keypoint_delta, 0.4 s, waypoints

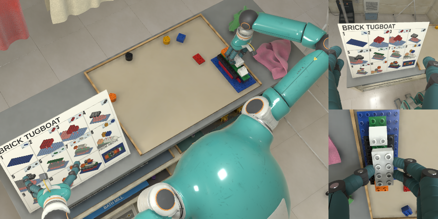R 372 1603 1131, -1 100 0, -83 -1 -56, 25, tips 0 -21 145, 12 21 146, -12 21 146. L -254 1341 518, -22 58 78, 93 -11 35, 126, tips 0 75 145, 12 -74 147, -12 -74 147. Base. Camera 1720, 4 87 48, 100 -5 0

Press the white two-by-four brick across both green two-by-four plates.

R505506504488500492512500509t500527487i500478491m500478491 L500500500 B500500500
